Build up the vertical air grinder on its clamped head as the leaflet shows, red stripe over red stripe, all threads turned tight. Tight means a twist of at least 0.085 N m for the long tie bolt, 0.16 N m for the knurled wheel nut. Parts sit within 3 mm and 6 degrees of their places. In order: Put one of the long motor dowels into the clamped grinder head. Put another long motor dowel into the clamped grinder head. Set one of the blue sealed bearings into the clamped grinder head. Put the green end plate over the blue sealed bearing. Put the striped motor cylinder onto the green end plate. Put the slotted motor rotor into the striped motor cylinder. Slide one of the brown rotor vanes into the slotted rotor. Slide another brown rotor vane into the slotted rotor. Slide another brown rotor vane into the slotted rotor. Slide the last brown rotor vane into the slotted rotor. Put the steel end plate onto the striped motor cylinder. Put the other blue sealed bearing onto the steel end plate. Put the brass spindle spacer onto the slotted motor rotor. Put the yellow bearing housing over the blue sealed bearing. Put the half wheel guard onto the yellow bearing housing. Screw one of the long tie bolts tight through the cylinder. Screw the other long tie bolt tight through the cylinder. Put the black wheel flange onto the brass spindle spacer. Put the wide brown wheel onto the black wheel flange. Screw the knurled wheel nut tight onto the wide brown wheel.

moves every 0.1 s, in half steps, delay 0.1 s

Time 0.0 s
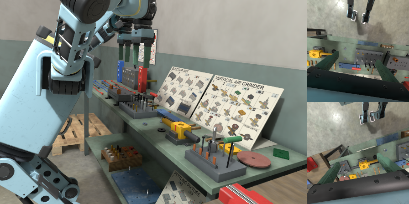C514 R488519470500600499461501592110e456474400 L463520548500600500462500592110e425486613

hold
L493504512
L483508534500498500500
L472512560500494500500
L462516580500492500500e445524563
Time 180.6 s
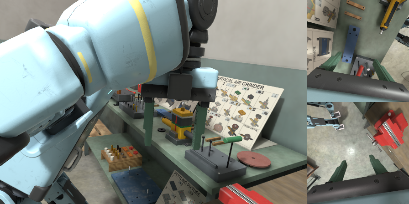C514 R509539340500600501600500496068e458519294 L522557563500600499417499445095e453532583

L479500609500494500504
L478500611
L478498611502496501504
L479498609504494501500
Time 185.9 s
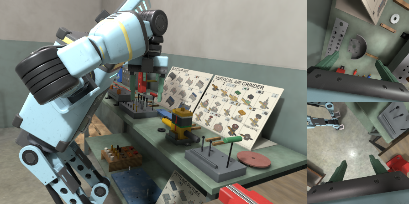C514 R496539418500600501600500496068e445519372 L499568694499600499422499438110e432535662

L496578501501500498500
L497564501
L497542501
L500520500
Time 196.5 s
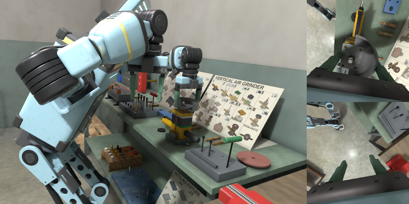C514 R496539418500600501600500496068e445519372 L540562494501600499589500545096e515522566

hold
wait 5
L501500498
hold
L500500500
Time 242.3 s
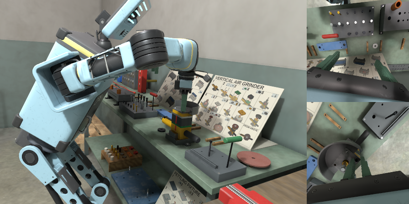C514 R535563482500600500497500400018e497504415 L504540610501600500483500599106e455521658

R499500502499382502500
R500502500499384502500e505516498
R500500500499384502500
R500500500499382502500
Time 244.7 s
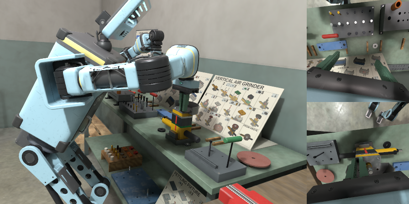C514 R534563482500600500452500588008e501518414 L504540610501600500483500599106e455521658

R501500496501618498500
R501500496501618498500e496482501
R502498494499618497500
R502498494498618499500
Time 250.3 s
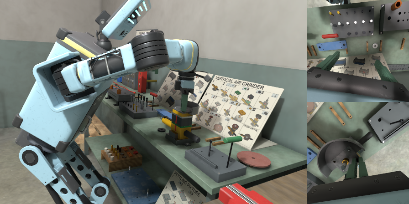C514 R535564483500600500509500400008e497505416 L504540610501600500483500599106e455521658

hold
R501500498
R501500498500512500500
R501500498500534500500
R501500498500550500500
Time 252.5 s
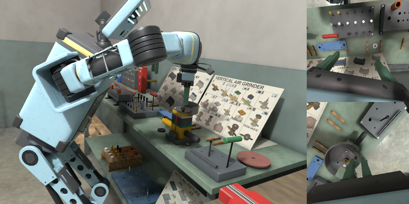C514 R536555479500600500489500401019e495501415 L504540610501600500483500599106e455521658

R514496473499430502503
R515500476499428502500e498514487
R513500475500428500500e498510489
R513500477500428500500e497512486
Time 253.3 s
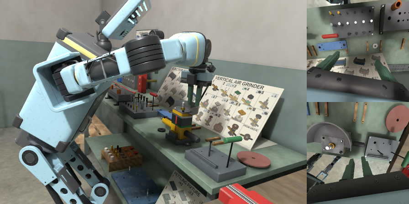C514 R542554468500600501581500442022e494506409 L504540610501600500483500599106e455521658

R513500475499428502500
R513500475499430502500
R513500475500430500500
R513500477500428500500
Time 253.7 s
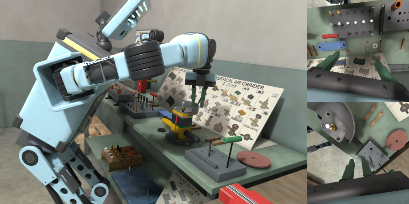C514 R545554463500600500600500491022e494510407 L504540610501600500483500599106e455521658

R513502475500428500503e496504492
R513502475499430502500
R513502475499430502500
R513506475500428500500
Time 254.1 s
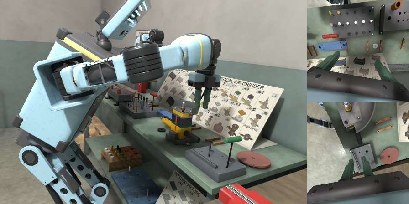C514 R548554457500600500590500543025e493512405 L504540610501600500483500599106e455521658

R514508473500428500500
R515512471500428500500
R515518471500428500500
R515524469498428499500
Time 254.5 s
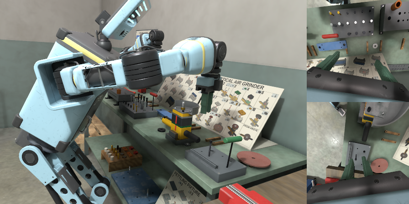C514 R551556451500600501555500583025e493515403 L504540610501600500483500599106e455521658

R516532468499430502500e495514490
R517552466499442502500
R516564468500456500500
R513562475500474500500
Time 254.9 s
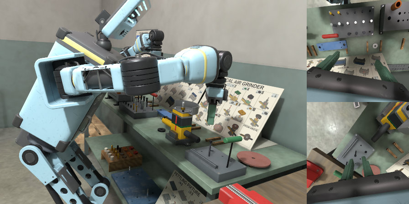C514 R554565444500600500512500599025e492519401 L504540610501600500483500599106e455521658

R507542486
R502522494
R501506498
hold
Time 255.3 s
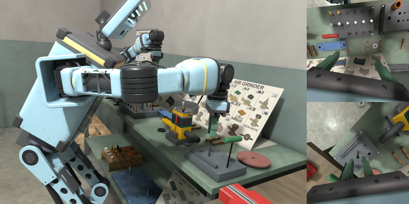C514 R556573441500600500504500600025e492524399 L504540610501600500483500599106e455521658

hold
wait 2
R500516500
R500530500
R498534499
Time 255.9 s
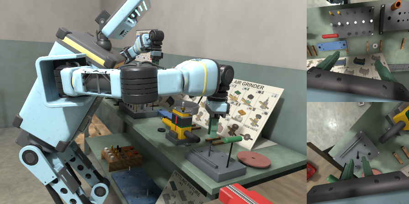C514 R556575441500600500504500600025e492525399 L504540610501600500483500599106e455521658

R498526499
R500514500
hold
hold
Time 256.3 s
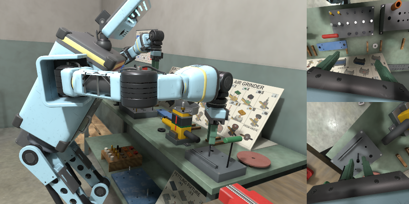C514 R556580441500600500504500600025e492527399 L504540610501600500483500599106e455521658

R500500500499500502475
hold
hold
hold
hold
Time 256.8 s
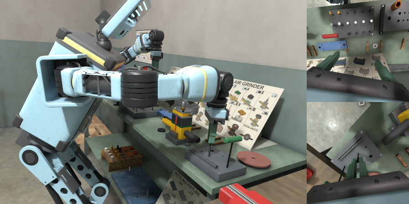C514 R556580441499600500504500600009e492527399 L504540610501600500483500599106e455521658

hold
R500480500
R500458500
R499442504
R497436509
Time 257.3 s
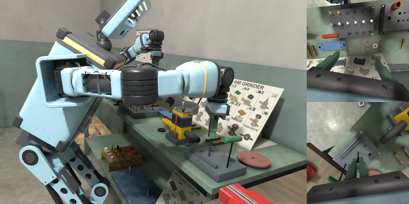C514 R556574441500600500504500600009e492525399 L504540610501600500483500599106e455521658

R494422517
R493406525e502454518
R491400531e504444525
R488400532500498500500
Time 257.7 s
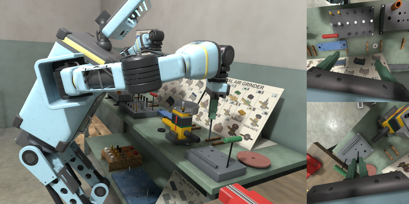C514 R555556446500600500504500600009e493518402 L504540610501600500483500599106e455521658

R487404542500492500500e505444534
R483416551500486500500e503444537
R479430565500478500500e508450543
R476446572500470500500
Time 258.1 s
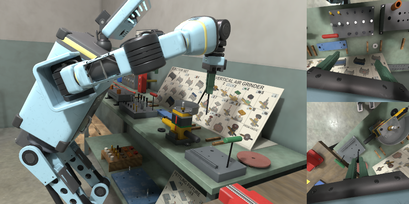C514 R551536455500600500496500600009e494506409 L504540610501600500483500599106e455521658

R477464575500466500500
R478480573499466502500
R476492570499466502500
R476498570500464500500
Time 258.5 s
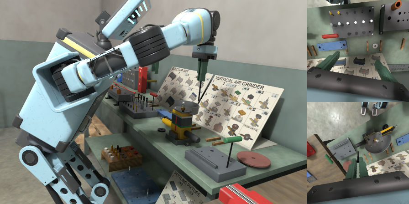C514 R546529472499600500472500596009e497500418 L504540610501600500483500599106e455521658

R476500570500464500500
R477502568502464501500e512490538
R478508571502466501500
R477516568500468500500
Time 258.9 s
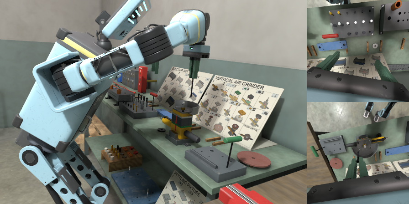C514 R541529487500600500447500585009e499499426 L504540610501600500483500599106e455521658

R479538563500474500500
R483552551502480501500
R490552533
R495538515500498500500
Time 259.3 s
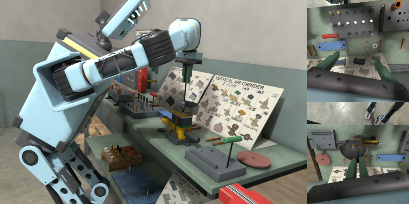C514 R537538499499600500433500574009e503502433 L504540610501600500483500599106e455521658

R498520506
hold
hold
R500508500
R500516500
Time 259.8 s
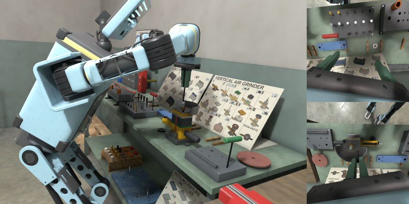C514 R537541500500600500433500574009e504504434 L504540610501600500483500599106e455521658

R500514500
hold
hold
hold
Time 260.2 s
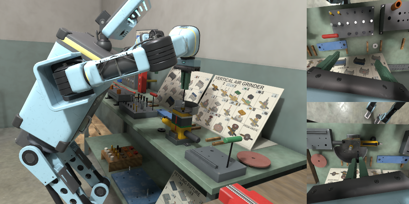C514 R537544501500600500433500574009e504505433 L504540610501600500483500599106e455521658

R501500498
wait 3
R500502500
R500506500
R500510500
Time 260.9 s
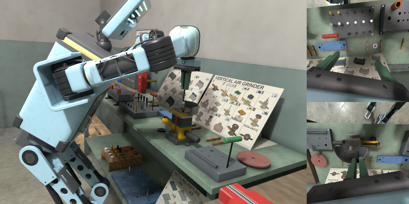C514 R537544500500600500433500574009e504505433 L504540610501600500483500599106e455521658

R500512500
R500512500
R500510500
R500510500
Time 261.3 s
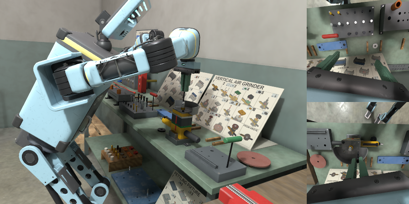C514 R537546500500600500433500574009e505507433 L504540610501600500483500599106e455521658

R500512500
R500512500
R500512500
R500510500
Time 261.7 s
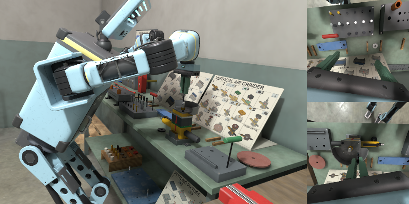C514 R537549500500600500433500574009e505508432 L504540610501600500483500599106e455521658

R500510500
R500510500
R500512500
R500508500
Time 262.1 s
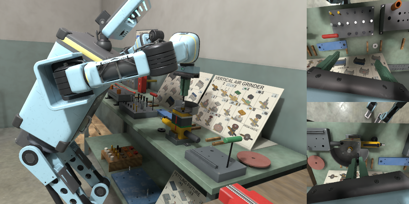C514 R537551500500600500433500574009e505509432 L504540610501600500483500599106e455521658

R500504500
hold
hold
hold
R500516500500498500500e499498497
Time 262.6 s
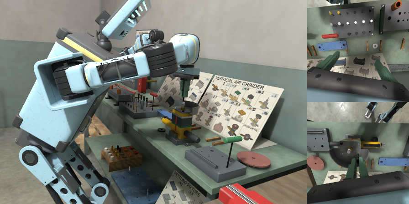C514 R537552500500600500433500574009e506510432 L504540610501600500483500599106e455521658

R500532500e501508496
R500534500
R500528500
R500514500
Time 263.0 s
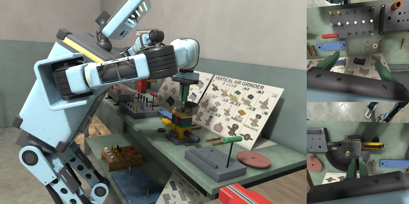C514 R537558500499600500432500574009e506511431 L504540610501600500483500599106e455521658

hold
hold
R500500500
R500504500
R500510500
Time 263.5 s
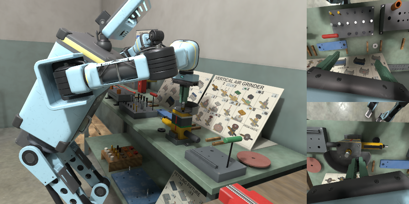C514 R537559500500600500432500574009e506512431 L504540610501600500483500599106e455521658

R500512500
R500512500
R500510500
R500510500
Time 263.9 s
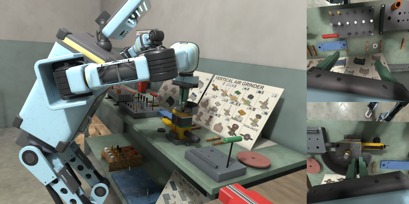C514 R537562500500600500432500574009e506513431 L504540610501600500483500599106e455521658

R500512500
R500512500
R500500500
hold
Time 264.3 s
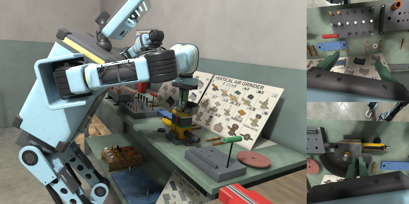C514 R537563500500600500432500574009e507514430 L504540610501600500483500599106e455521658

hold
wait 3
R502500501501548498500
R502500501501594498500
R503500499501612498500e494482498
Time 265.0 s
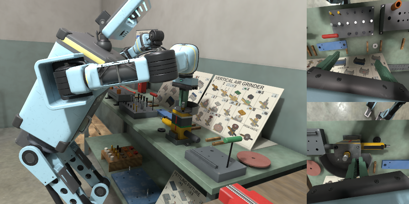C514 R537563500500600500443500582009e506514430 L504540610501600500483500599106e455521658

R503500499499614497500
R503500499499614497500
R503500499499614497500
R503500499499614496500e493478502
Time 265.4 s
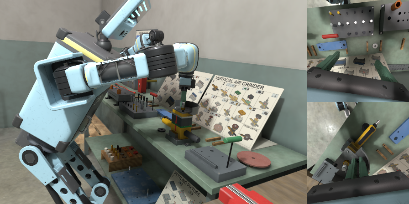C514 R536563501499600500523501597009e506511431 L504540610501600500483500599106e455521658

R501500498499614496500
R501500496499614497500
R501500496501614498500e493478502
R501500496501614496500
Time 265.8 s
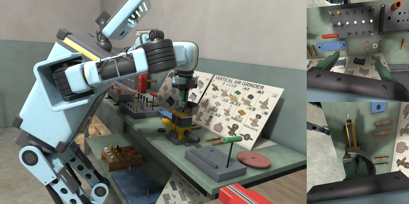C514 R537563501499600500588501547009e505507431 L504540610501600500483500599106e455521658

R501500496499614497500
R501500496499614497500e491474507
R501500496499614497500
R501500496499614497500
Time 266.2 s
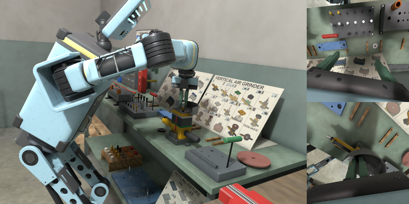C514 R537563501500600500593501464009e503502432 L504540610501600500483500599106e455521658

R499500496499614497500e488470509
R499500496499614497500
R499500496499614497500
R499500496498614499500
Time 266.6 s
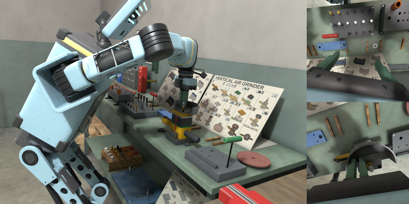C514 R537564501500600500535500406009e501497434 L504540610501600500483500599106e455521658

R499498496498614499500e486468516
R499498496499614497500
R499498496499612497500
R499498496499612497500
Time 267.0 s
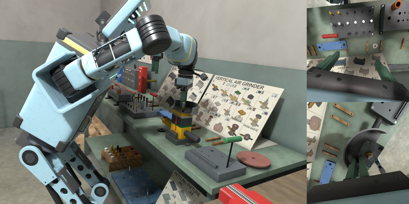C514 R537564501500600500452500412009e498491436 L504540610501600500483500599106e455521658

R499498496498614499500
R501498496499614497500e480466527
R501498496499608497500
R501498496498568499500
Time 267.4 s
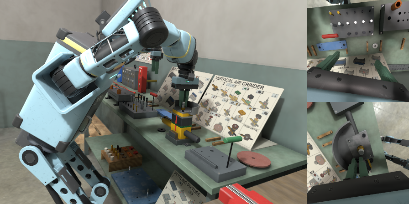C514 R537564501500600500403500477009e495485441 L504540610501600500483500599106e455521658

R501498496498524499500
hold
hold
R500500500500500500500
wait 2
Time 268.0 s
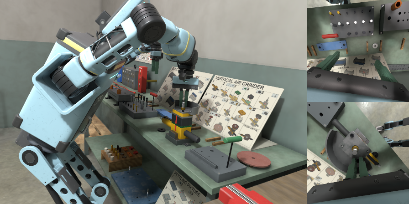C514 R537564501499600500400499508009e493483443 L504540610501600500483500599106e455521658

hold
R501500498500450500510e524540468
R501500496500404500509e534560453
R501500496499388502500
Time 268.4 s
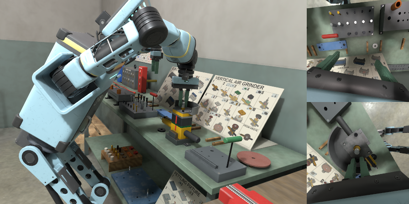C514 R537564501500600500401500483018e495486440 L504540610501600500483500599106e455521658

R500500500499386502500
R499500502499386502500
R500500500499386502500
R500500500499386502500
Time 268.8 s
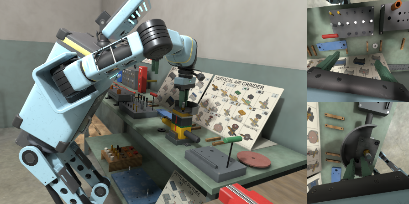C514 R537563500500600499447499415018e500495435 L504540610501600500483500599106e455521658

R500502500499386502500
R500502500499386502500e509522493
R500500500499386502500
R500500500499386502500
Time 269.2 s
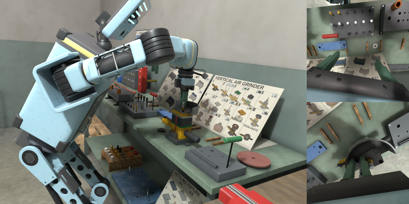C514 R537564500500600499529499404018e502501432 L504540610501600500483500599106e455521658

R500502500499386502500
R500502500499386504500e506518496
R499500502499386502500
R499500502499386502500
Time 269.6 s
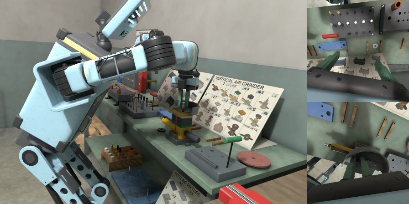C514 R537564500500600499591500459018e504505431 L504540610501600500483500599106e455521658

R500500500499386502500
R501502498499386502500e505518498
R500502500499386502500e503510499
R500500500499388502500e501500503
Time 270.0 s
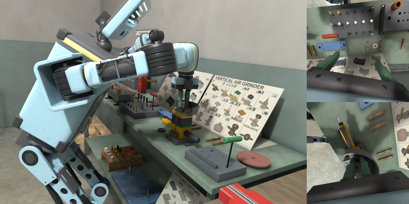C514 R537564500501600500591500542018e505510430 L504540610501600500483500599106e455521658

R500498500499390502500
R500500500499388502500
R500502500499386502500
R500500500497386501500
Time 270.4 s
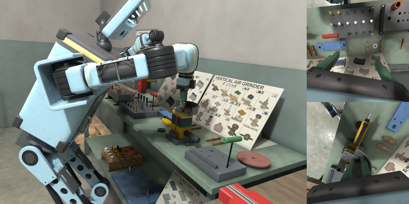C514 R537564500500600500529500596018e506512430 L504540610501600500483500599106e455521658

R500500500497386501500e504512501
R500502500499386502500
R500500500499392502500
R500502500499428502500
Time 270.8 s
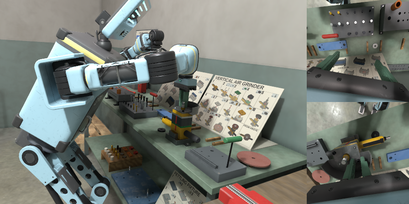C514 R537564500500600500448500585018e507515430 L504540610501600500483500599106e455521658

R500500500
R500500500498496499500
hold
R500500500500506500482
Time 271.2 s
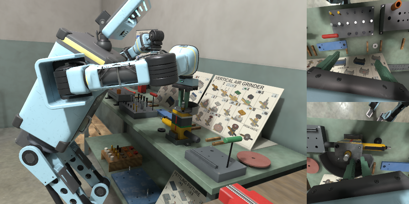C514 R537564500501600499431501572018e507517430 L504540610501600500483500599106e455521658

R500500500500542500500e496488499
R501500496501586498500
R503500497501610498500
R503500497501616498500
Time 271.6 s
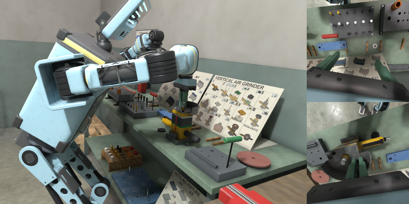C514 R536564500500600500465500594009e507515430 L504540610501600500483500599106e455521658

R503500497501616496500e496482501
R503500497501616496500
R502500494501616498500
R502500494501618498500e494478500
